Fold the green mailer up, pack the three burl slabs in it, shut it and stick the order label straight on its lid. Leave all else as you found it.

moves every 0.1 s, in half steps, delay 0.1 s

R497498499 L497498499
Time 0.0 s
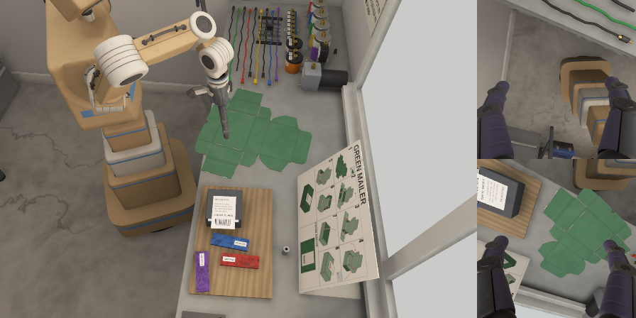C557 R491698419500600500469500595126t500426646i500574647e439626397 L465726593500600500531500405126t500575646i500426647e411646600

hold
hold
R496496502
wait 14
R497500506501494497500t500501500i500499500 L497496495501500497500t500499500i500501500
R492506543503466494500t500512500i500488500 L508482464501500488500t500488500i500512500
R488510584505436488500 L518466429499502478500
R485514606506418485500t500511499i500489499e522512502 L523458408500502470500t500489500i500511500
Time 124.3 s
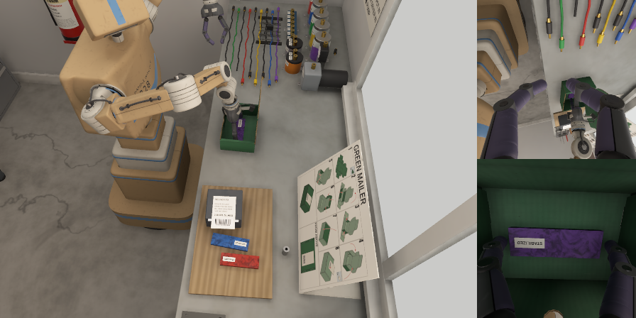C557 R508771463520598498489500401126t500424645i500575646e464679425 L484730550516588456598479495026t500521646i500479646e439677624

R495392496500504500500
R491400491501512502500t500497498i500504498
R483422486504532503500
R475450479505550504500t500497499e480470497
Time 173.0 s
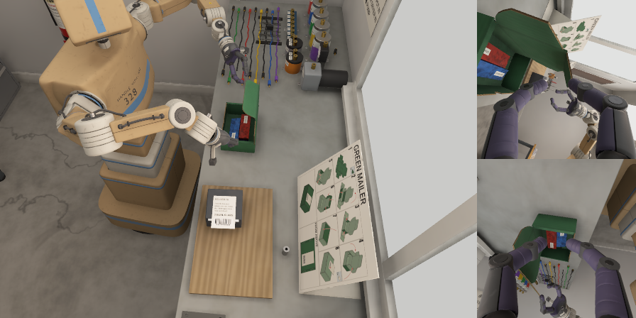C557 R495727413523589540403519513025t500479646i500521646e419664375 L512725493540531414547412491027t500523646i500480646e459701604

R541502521 L522494532532478567500
R553504526 L523496531532476567500t500499500
R554504528 L523496531533476569500
R554502528499502498500 L524498528532476567500
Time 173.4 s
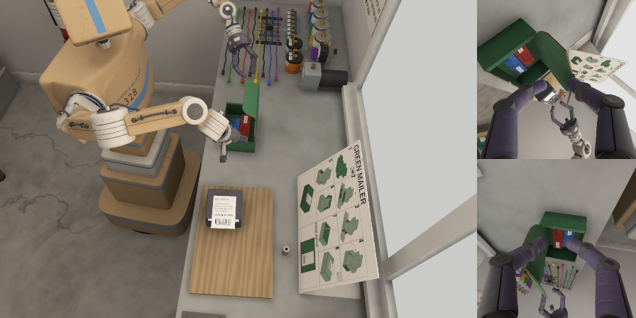C557 R503728417522589540403519513025t500479646i500521646e426665382 L516725499533561428580441486026t500522646i500479646e462690598

R554502528 L527500520532476564500
R554502528 L537510496535478545500
R549504524 L542520473536484524500
R528502514 L528516476525492509500
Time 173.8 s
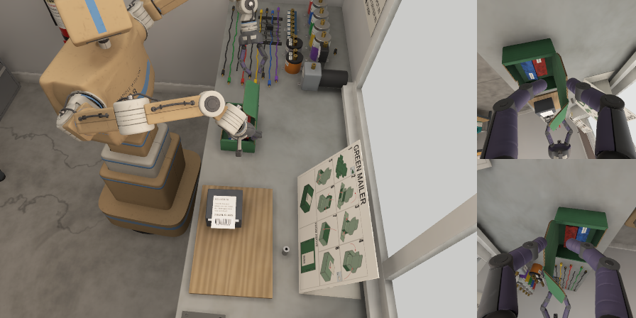C557 R515729422523589540403519513025t500479646i500521646e436669394 L523727502514584448597478492026t500522646i500479646e469676576

R507498505 L509506488512496501500
hold
hold
hold
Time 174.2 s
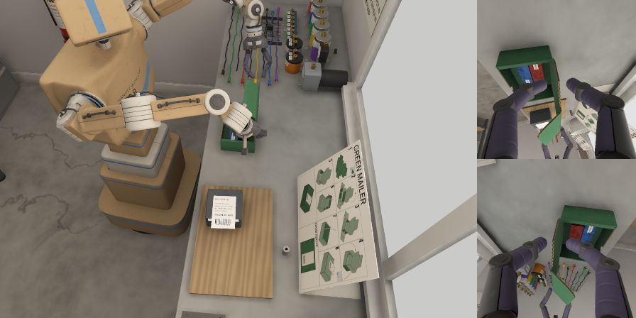C557 R518729424523589540403520513025t500479646i500521646e439671399 L526729500514589456598481493026t500522646i500479646e470673562

hold
L499500498
R495500498
hold
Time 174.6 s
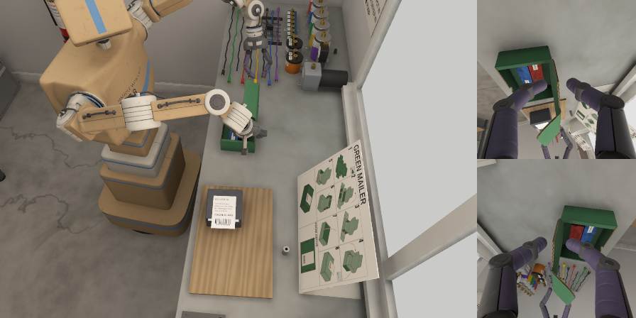C557 R518729424523589540403520513025t500479646i500521646e439671399 L526729499514589456598481493026t500522646i500479646e470673562

hold
hold
R498510505t500505500i500496500 L499512494t500495500i500504500
R502522512 L500524487
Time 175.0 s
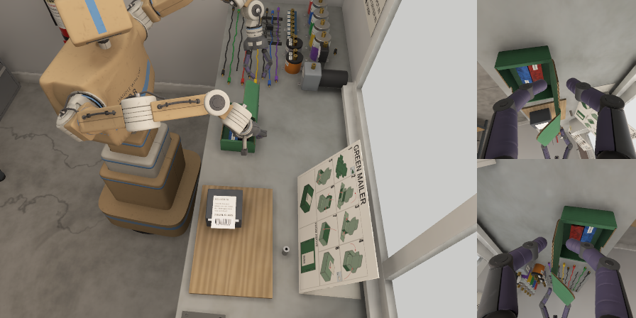C557 R518730424523589540403520513024t500480646i500520646e439671398 L526730499514589456598481493024t500521646i500480646e470674561

R506530515t500505500i500496500 L500530484t500495500i500504500
R506532515t500501500i500499500 L501530486t500499500i500501500
R504530516t500504498i500494498 L501530486t500495498i500506498
R503528514t500501500i500498500 L500528487t500498500i500502500
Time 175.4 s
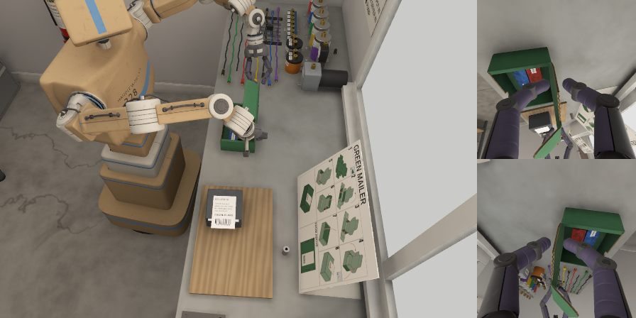C557 R520736426523589540403519513016t500484646i500517646e441674399 L527736496514589456598481493017t500516646i500483646e472677560

R500516509t500504499i500494498 L498516492t500496498i500506498
Rt500506498i500491497 Lt500502501i500498501
Rt500498501i500501501 Li500499501
Rt500502501i500500502 Lt500498501i500502501
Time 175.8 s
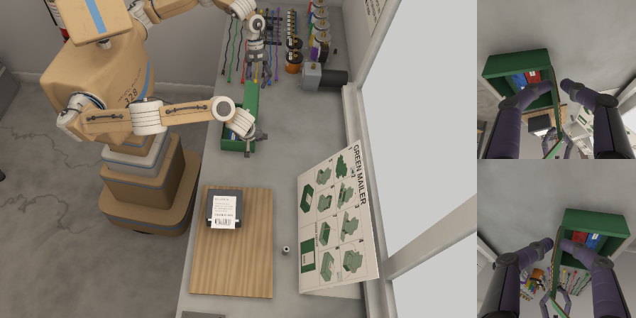C557 R521739428523589540403520513003t500489644i500509644e442676400 L528740494514589456598481493013t500515646i500486646e473679559

Rt500501502i500501503 Li500503501
Ri500497501 Lt500495500i500504500
Rt500504500i500496500 L497498499t500496500i500504500
Rt500505500i500495500 Lt500496500i500505500
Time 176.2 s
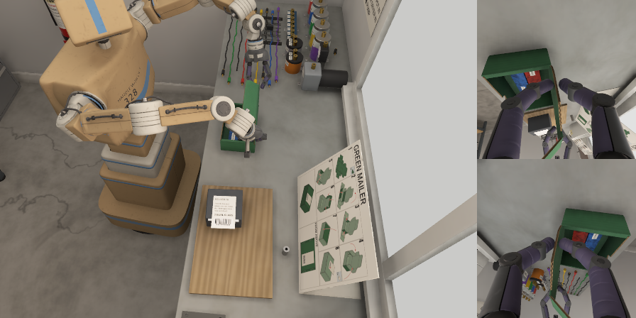C557 R521739428523589540403520513002t500490646i500510647e442676400 L528739494514589456598481493005t500510646i500489646e473679559

Rt500505500i500495500 Lt500495500i500505500
Rt500502499i500497499 Lt500499500i500501500
Rt500504497i500492496 Lt500497498i500505497
Rt500508495i500487493 Lt500494497i500510495
Lt500492496i500513494
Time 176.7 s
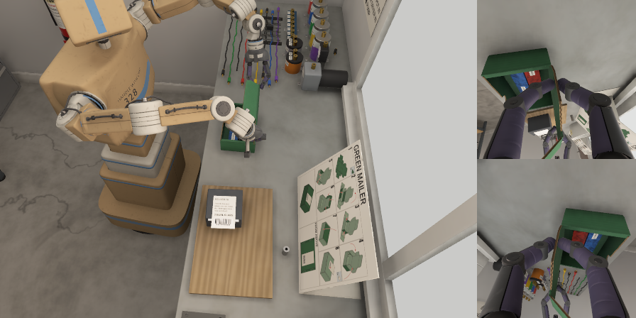C557 R521739428523589540403520513000t500492646i500508647e442676400 L528740494514589456598481493000t500508646i500491646e473679559

Rt500509496i500487494 Li500512495
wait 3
L496496502
R496496500 L495494503
hold
R496496500
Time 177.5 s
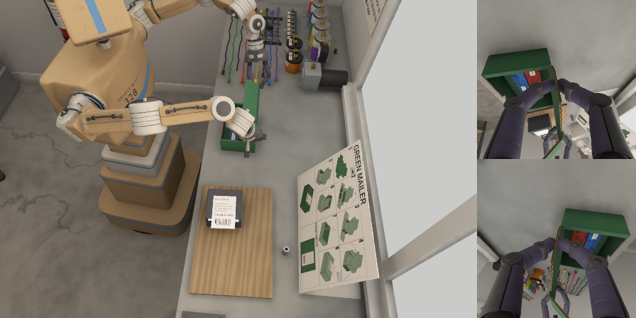C557 R521739428523589540403520513000t500492646i500507646e442676400 L528739494514589456598481493000t500507645i500492646e473679559

hold
hold
R489498501505518509500 L490498503498482508500
R483500502509536516500 L485500501493464517500
R480502504512544518500 L480502502493454520500
